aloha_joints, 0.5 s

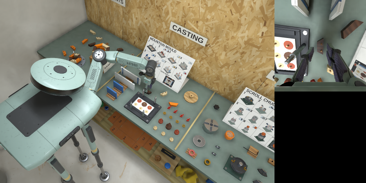R joints -34 112 86 102 68 89 -167, 682 -170 60, 0 0 -100, 99 13 0, 40. Torso joints 605. Base. Camera -159 -649 1318, 49 33 -81, 62 -78 5
[-0.585, 1.946, 1.500, 1.785, 1.194, 1.559, -2.907, 0.33, 0.605, 0.000, 0.000, 0.000]

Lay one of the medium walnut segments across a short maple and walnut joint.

[-0.586, 1.934, 1.514, 1.796, 1.208, 1.542, -2.911, 0.33, 0.605, 0.000, 0.000, 0.000]
